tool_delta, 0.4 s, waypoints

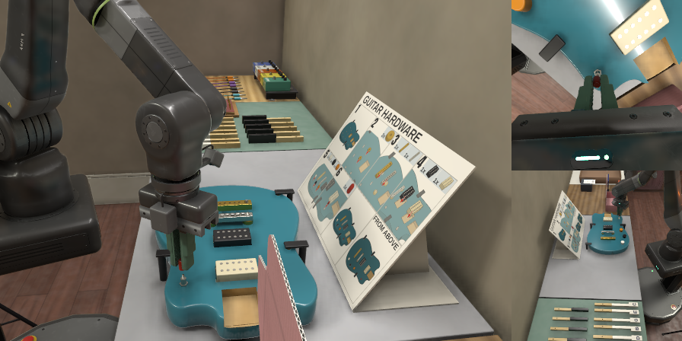R -108 403 510, 0 100 0, 89 0 -45, 10. Camera 1303, 1 43 90, 100 -2 0

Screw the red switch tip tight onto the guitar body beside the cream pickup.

R497502503500500500490
